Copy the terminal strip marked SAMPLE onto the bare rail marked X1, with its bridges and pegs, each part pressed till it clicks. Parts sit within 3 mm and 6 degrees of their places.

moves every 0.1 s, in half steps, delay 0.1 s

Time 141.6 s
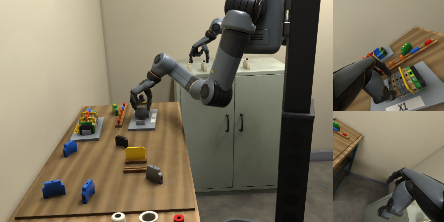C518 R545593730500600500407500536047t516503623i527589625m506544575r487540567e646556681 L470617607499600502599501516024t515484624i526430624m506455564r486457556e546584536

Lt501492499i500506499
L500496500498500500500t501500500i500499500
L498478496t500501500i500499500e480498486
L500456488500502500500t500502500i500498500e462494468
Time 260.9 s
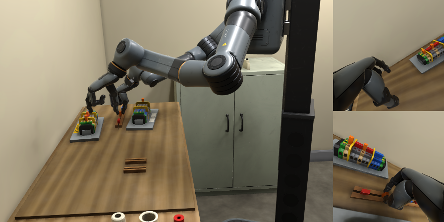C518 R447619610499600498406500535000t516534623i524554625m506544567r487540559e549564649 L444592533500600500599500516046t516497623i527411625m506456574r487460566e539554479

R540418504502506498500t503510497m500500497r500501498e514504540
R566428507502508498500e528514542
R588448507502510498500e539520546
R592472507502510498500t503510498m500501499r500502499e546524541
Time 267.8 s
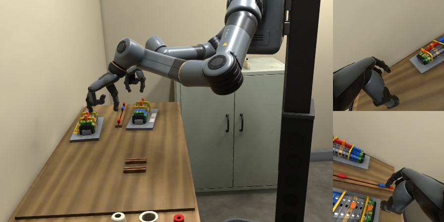C518 R460604635500600501408500539024t517518623i526575625m506544575r487540566e561564672 L444592533500600500599500516046t516497623i527411625m506456574r487460566e539554479

R443542581498494500500 L500500498
R451554571
R469556548500498502500
R484548524e494498494
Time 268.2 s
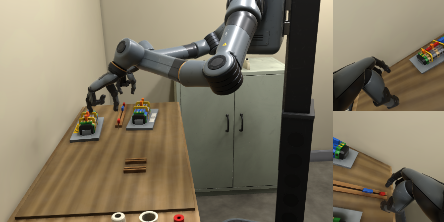C518 R449614652501600500407501536024t517518623i526574625m506544575r487540566e557562673 L444592533500600500599500516046t516497623i527411625m506456574r487460566e539554479

R496530506
R500510500
hold
hold
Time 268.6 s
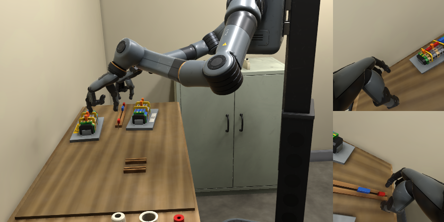C518 R448619653500600500407500536024t517518623i526574625m506544575r487540566e557562672 L444592533500600500599500516046t516497623i527411625m506456574r487460566e539554479

hold
R492518504t500504500i500496500
R484534506498500502500
R486538504t500504500i500496500
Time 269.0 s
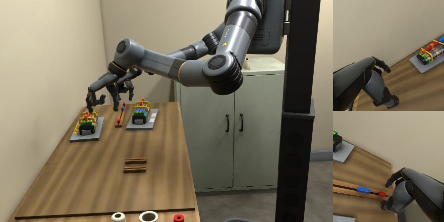C518 R446623654500600499406500535020t517521623i526572625m506544575r487540566e556562670 L444592533500600500599500516046t516497623i527411625m506456574r487460566e539554479

R494532502t500504500i500496500
R500518500t500504500i500496500
R502506500500500500500t500504500i500496500
Rt500504500i500496500
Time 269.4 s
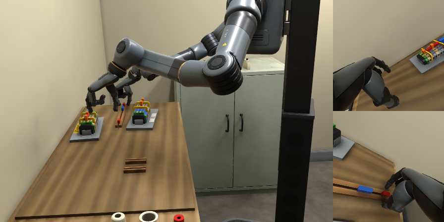C518 R445627654500600499406500535014t517525623i525567625m506544575r487540566e555562668 L444592533500600500599500516046t516497623i527411625m506456574r487460566e539554479

Rt500504500i500496500
Rt500504500i500496500
Rt500504500i500496500
Rt500504500i500496500
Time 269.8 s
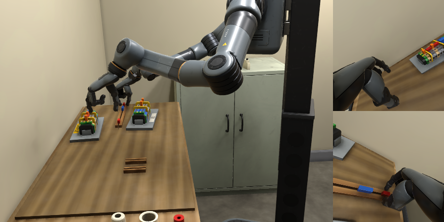C518 R445627654500600499406500535007t517530624i525562625m506544575r487540566e555562668 L444592533500600500599500516046t516497623i527411625m506456574r487460566e539554479

Rt500504500i500496500
Rt500504500i500495500
Rt500504500i500501500
Rt500504500i500501500
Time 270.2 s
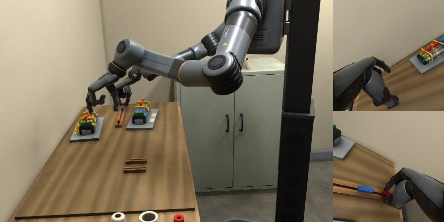C518 R445627654500600499406500535001t517534624i525560625m506544575r487540566e555562668 L444592533500600500599500516046t516497623i527411625m506456574r487460566e539554479

Rt500501499i500496499
Rt500505498i499492498m500500498r500500499
R500500502t501507498i499489497m500500497r500500497
Rt500505498i499491497
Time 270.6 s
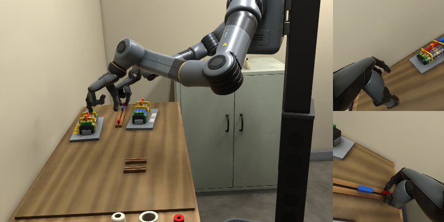C518 R445627654500600499406500535001t517534623i525559625m506544573r487540565e555562668 L444592533500600500599500516046t516497623i527411625m506456574r487460566e539554479

Rm500500497r500500497
Rm500500497r500500497
R502498500t502506499m500500497r500500497
R500494500
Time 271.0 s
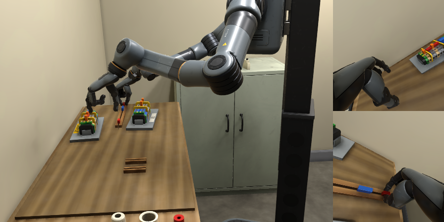C518 R445627654500600499406500535000t516535623i524556624m506544570r487540561e555562668 L444592533500600500599500516046t516497623i527411625m506456574r487460566e539554479

Ri500495499m500500497r500500497
hold
Rt501504499i500497499m500500497r500501498
Rt501503499m500500499r500501500
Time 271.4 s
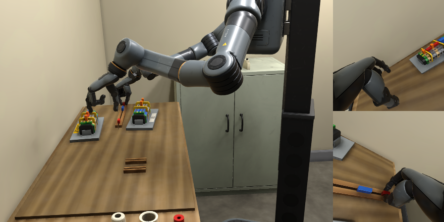C518 R445626654500600499407500535000t517536623i524557625m506544567r487541559e555562668 L444592533500600500599500516046t516497623i527411625m506456574r487460566e539554479

hold
Ri500496499m500500501
R500496500
R502476498
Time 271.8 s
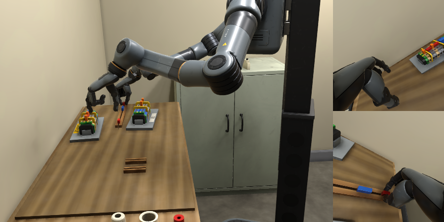C518 R445626654500600499406500535000t517536623i524557625m506544567r487541559e555562669 L444592533500600500599500516046t516497623i527411625m506456574r487460566e539554479

R504454496
R512434484
R524422468500502500500e510494522
R539428448500504500500t501505499i500495499r500500501e514500516
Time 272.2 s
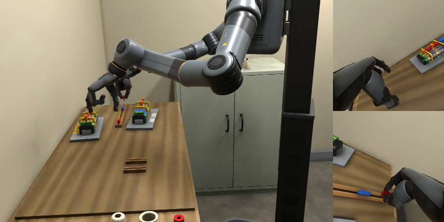C518 R448613651499600499407500536000t517536623i524557625m506544567r487541559e557561673 L444592533500600500599500516046t516497623i527411625m506456574r487460566e539554479

R549442433500506498500t501506498i500494498e514510504
R557460421500506498500t501507498i499493497m500501499r500501499e512518492
R559470415502506498500t501508498i499492497m500501498r500501498
R561484413502506498500t502509497
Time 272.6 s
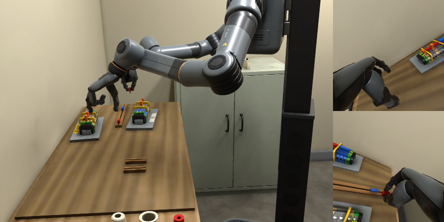C518 R459603635499600499408500540000t516536623i524556625m506545566r487542559e561564672 L444592533500600500599500516046t516497623i527411625m506456574r487460566e539554479

R561494415500506498500t502510497i499491497m500500498r500501498
R553506425500506498500
R543514440i499490496
R524524464500502498500t502508498i499492497m500500499
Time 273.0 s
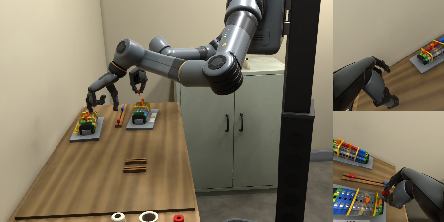C518 R470603620500600500410500544000t516537623i524557625m506545564r486543557e563569666 L444592533500600500599500516046t516497623i527411625m506456574r487460566e539554479

R508528486t502505499i499495498
R502522500t502504499i499496499m500500501r500499501
Rm500500503r500499502
Rr500499503
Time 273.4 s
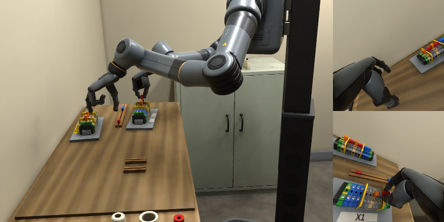C518 R471607618501600500410501544000t516536623i524557625m506545565r487542558e564571665 L444592533500600500599500516046t516497623i527411625m506456574r487460566e539554479

hold
hold
R500502498502500504500e498496506
R500504498504502508500
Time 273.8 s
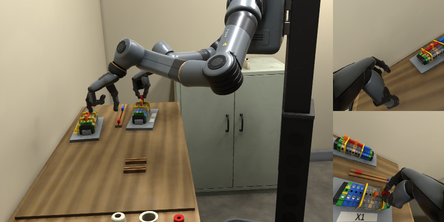C518 R471607618500600500410500544000t516536623i524557625m506545567r487542560e564570665 L444592533500600500599500516046t516497623i527411625m506456574r487460566e539554479

R502504498504502508500
R504506498504502508500
R502506496504502508500
R502508496502502506500
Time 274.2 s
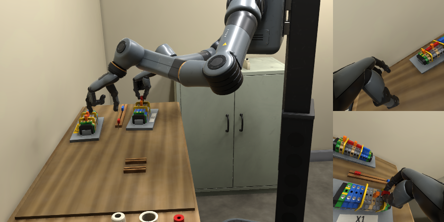C518 R472609617493600503411493546000t516536623i524557625m506545567r487542560e565571665 L444592533500600500599500516046t516497623i527411625m506456574r487460566e539554479

R500512496
R500516496500500502500
R500516496
R500514498
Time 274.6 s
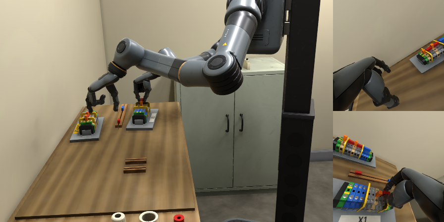C518 R471611617492600503412491546000t516536623i524557625m506545567r487542560e566572664 L444592533500600500599500516046t516497623i527411625m506456574r487460566e539554479

R500508500
hold
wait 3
R502502500t501502499i500498499
R500506500t499500500i500499500
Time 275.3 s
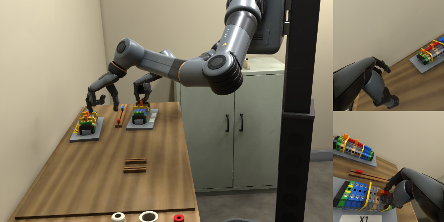C518 R471612617492600503412491546000t516536623i524557625m506545567r487542560e566572664 L444592533500600500599500516046t516497623i527411625m506456574r487460566e539554479

R500506500t500499500i500501500
R500504500t500498500i500502500
Rt500498500i500503500
Rt500497500i500503500
